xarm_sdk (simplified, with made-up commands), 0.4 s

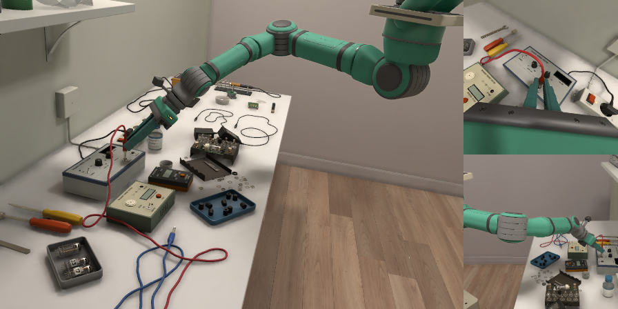R 575 547 949, 29 64 -71, 91 -41 0, 14. Camera -414 1144 1453, 63 -66 -41, -69 -72 11
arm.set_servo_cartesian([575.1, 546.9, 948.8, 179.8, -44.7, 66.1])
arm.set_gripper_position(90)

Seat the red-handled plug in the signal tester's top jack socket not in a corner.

arm.set_servo_cartesian([575.0, 546.9, 941.6, 179.9, -44.8, 66.1])
arm.set_gripper_position(0)
